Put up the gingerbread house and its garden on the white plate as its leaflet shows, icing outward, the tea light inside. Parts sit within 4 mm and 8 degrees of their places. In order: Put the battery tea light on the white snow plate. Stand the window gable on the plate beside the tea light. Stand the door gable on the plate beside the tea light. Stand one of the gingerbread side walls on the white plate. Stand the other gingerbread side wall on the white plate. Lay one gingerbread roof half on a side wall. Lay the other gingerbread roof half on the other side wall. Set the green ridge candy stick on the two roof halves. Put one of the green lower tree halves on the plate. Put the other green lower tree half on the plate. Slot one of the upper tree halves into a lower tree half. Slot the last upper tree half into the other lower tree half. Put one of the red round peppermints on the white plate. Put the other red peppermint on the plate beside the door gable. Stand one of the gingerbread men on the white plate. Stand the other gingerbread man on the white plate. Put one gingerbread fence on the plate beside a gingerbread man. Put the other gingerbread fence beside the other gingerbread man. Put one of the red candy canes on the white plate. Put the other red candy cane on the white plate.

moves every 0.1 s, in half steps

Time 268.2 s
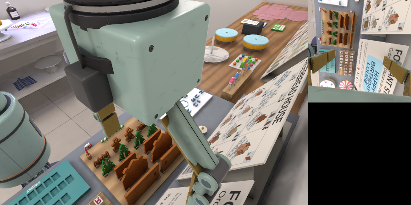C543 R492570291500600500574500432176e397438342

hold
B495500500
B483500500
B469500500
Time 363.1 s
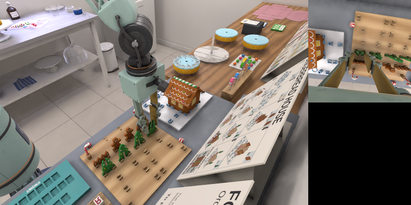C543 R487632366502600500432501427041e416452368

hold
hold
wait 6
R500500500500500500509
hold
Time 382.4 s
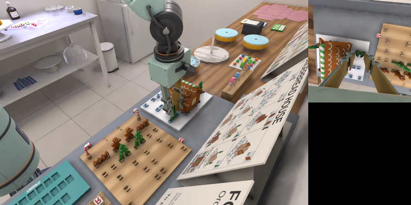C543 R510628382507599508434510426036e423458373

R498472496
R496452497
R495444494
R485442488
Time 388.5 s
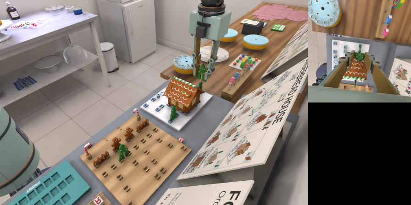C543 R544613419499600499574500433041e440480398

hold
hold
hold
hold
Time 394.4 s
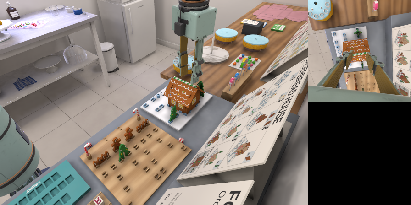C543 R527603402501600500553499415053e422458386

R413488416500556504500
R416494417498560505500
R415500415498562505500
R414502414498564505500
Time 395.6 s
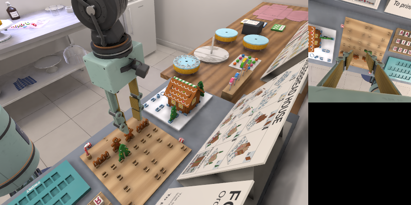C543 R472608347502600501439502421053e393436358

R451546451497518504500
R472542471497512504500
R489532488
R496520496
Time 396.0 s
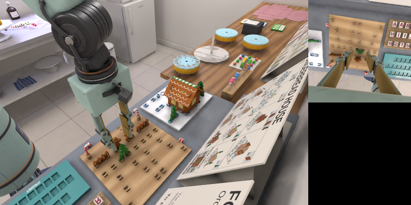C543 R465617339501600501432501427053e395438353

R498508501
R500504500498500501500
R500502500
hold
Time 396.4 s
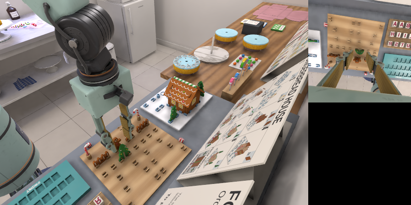C543 R464618339500600500432500427053e396438353

hold
R500508500
R500520500
R500538500
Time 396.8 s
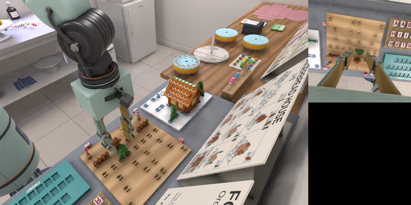C543 R464621339500600500432500427053e397439353

R500552500
R502560499
R502558499
R500542500
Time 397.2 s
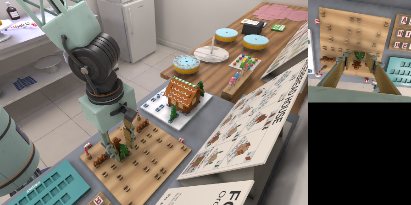C543 R465633339499600500432500427053e406445351

R498526501
R498512501
hold
hold
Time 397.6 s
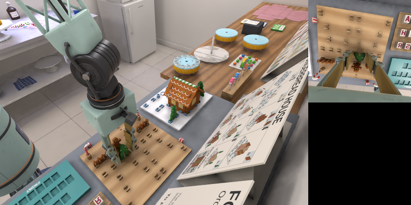C543 R464635339500600500432500427053e409447351

R500500500500500500486
R500500500
hold
hold
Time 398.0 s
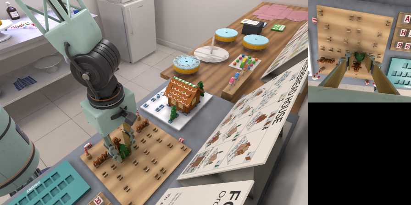C543 R464635339500600500432500427041e409447351

hold
hold
R500490500
R500478500
R501464502500498500500
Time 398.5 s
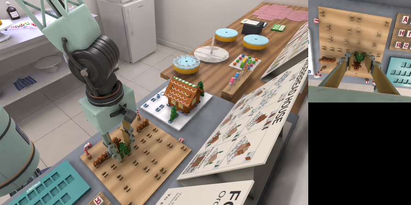C543 R464632339500600500432500427041e407446351

R507456505500494500500
R528448524500480500500
R549444545500464500500
R567450562499444503500
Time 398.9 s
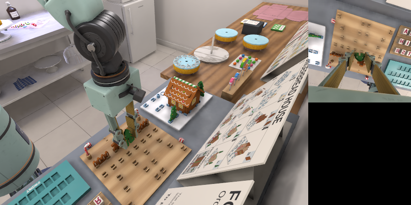C543 R471621346500600500447500415041e402442356

R572458567501432502500
R570468563500424500500
R564474555502422499500
R559478555502422499500
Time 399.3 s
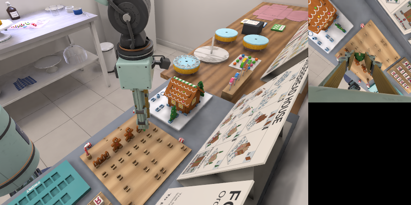C543 R485614359499600499500499400041e405443364

R560482553502424499500
R563482558504424498500
R568484560504426498500
R575490569502432499500
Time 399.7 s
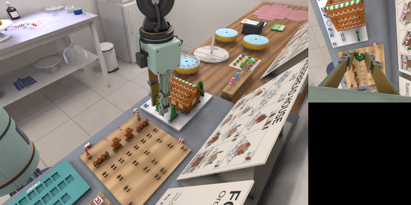C543 R497611369499600499547500412041e410447370

R577498573502440499500
R564510560501458497500
R540518536503476496500
R519520515503488496500
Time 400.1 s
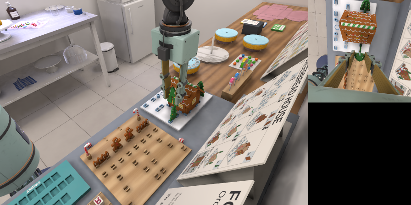C543 R510612382498600499574500433041e419454377

R508518503
hold
hold
R500500500
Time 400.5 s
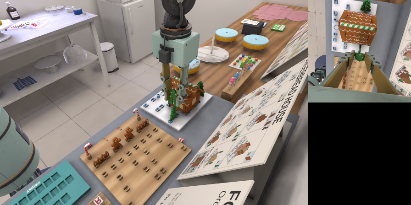C543 R511614382499600499575500434041e420455377

hold
hold
R500504500
R500508500
R500512500
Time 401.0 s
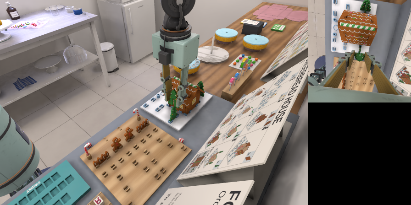C543 R511615382500600500575500433041e420455377

R500512500
R500512500
R500512500
R498512501
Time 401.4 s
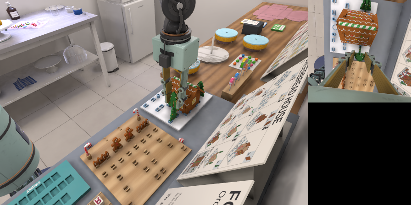C543 R511618382500600500575500433041e421456377

R498512501
R500510500
R502510499
R500510500
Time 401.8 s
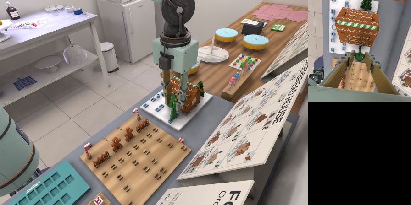C543 R511620382500600500575500433041e423457377

R500512500
R500510500
R500510500
R500510500
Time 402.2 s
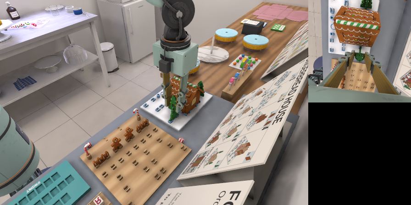C543 R511622382499600500575500433041e424458377

R500510500
R500512500
R500510500
R500512500
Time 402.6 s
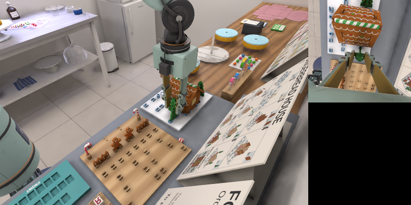C543 R511624382500600500575500433041e425459377

R500512500
R500512500
R500510500
R500510500
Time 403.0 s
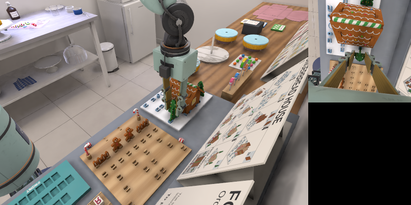C543 R511627382500600500575500433041e426461377

R500510500
R500510500
R500510500
R500510500
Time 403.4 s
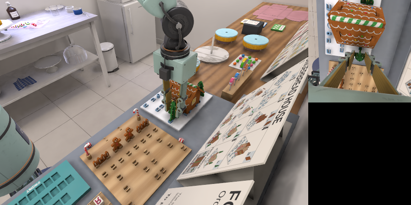C543 R511629382499600500575500433041e427462378

R500512500
R500512500
R500512500
R500510500
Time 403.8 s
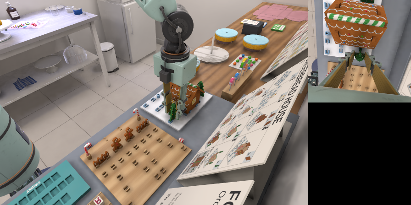C543 R511632382500600500575500433041e428463378

R500510500
R499512498
R499510498
R500506500
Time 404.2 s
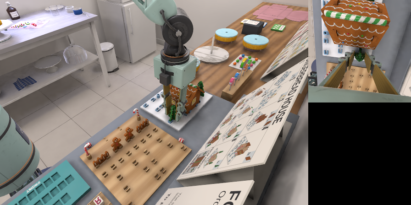C543 R511634382500600500575500433041e429464378

hold
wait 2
R500500500500500500512
hold
hold
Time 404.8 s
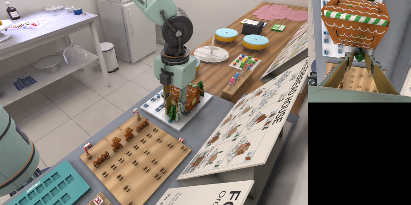C543 R511634382500600500575500433046e430464378

hold
hold
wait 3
R500488500
R500470500
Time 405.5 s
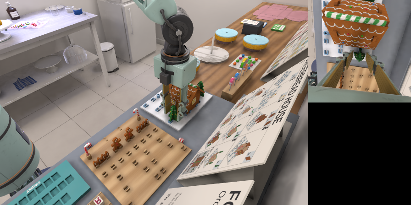C543 R511632382500600500575500433053e429464378

R500442500
R498424501
R497420499500502500500
R487432496500504500500
